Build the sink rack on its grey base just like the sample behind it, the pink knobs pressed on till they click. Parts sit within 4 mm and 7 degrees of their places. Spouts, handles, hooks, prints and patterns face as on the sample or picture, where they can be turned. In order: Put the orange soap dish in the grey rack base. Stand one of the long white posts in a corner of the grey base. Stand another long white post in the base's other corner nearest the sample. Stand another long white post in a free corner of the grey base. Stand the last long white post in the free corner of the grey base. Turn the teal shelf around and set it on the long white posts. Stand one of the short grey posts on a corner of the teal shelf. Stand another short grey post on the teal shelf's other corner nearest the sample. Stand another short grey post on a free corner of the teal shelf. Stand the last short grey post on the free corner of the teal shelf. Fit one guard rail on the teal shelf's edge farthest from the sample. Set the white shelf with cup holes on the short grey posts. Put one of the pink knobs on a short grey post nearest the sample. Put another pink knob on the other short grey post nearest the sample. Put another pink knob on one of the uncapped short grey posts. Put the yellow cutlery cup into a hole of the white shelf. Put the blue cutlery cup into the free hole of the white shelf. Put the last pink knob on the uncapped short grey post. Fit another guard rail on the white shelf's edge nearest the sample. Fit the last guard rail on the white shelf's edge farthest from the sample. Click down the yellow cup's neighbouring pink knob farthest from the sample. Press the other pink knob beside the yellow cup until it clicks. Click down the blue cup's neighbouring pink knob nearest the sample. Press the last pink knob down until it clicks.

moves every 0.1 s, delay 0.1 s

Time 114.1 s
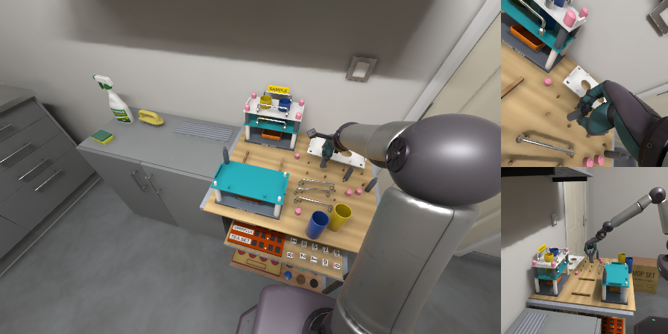C549 R570641386501600503528496596011t515532623i525557625m510559625r490540559l479540554e550542286

R447463471t504525489i496487494m496485492r500501498l500501498
R447464470t504524490m498486493r500501499
R446464470t503525490l500501499
R446464470m499487493r499501499
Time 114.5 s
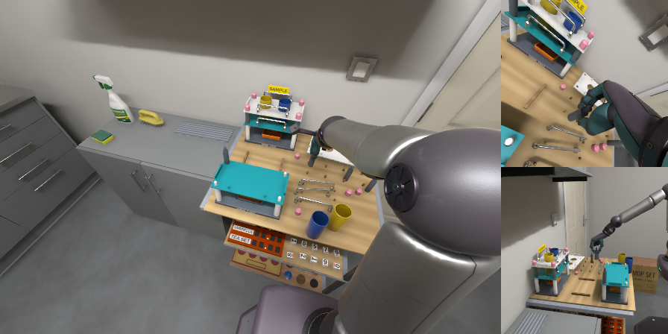C548 R554629377502600504528495596011t516532623i523558625m506557625r490541557l478541551e541536272

R447465470m500488494r499501499
R449468472500499500500r500501499
R454473474t503530487i498484493m500486492r500501499
R464482479t504533484i498482492m500484491
